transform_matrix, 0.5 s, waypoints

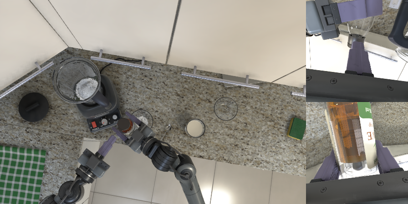R 656 -129 340, 83 44 -34, -47 88 0, 63. L 608 -81 416, 52 -84 -14, 85 53 0, 0. Base. Camera 551 -191 1386, 13 -7 -99, -37 -93 1
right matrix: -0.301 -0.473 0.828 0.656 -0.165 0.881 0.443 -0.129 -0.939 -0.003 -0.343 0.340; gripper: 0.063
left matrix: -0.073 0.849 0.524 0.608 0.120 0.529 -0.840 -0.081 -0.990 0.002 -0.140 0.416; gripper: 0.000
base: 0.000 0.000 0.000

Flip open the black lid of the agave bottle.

right matrix: -0.299 -0.474 0.828 0.657 -0.166 0.881 0.443 -0.129 -0.940 -0.005 -0.342 0.340; gripper: 0.058
left matrix: -0.072 0.849 0.524 0.623 0.120 0.529 -0.840 -0.106 -0.990 0.002 -0.140 0.412
